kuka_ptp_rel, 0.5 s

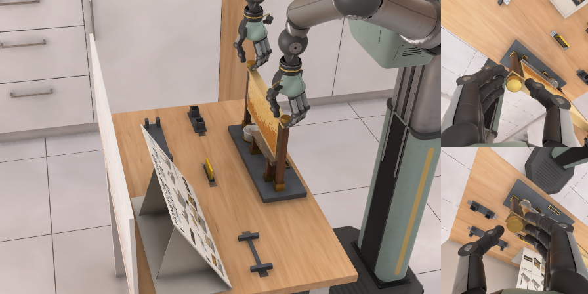R joints 117 48 -120 134 -71 7 45, 391 -222 291, 0 0 -100, -61 79 0, 36, tips 0 -28 145, 23 26 146, 0 26 147, -23 25 146. L joints 122 24 -124 130 -56 10 -47, 392 108 290, 0 -1 -100, 55 -83 0, 36, tips 0 28 145, 23 -25 146, 0 -26 146, -23 -26 146. Torso joints 853. Base. Camera 986 1497 1266, -23 -78 -59, -97 26 3

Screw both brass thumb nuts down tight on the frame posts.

R: PTP_REL {A1 1.53, A2 -1.16, A3 -1.72, A4 1.16, A5 1.62, A6 0.15, A7 -61.29}
R: GRIP(36.7)
L: PTP_REL {A1 -2.90, A2 2.19, A3 3.48, A4 0.64, A5 -4.16, A6 -0.74, A7 62.25}
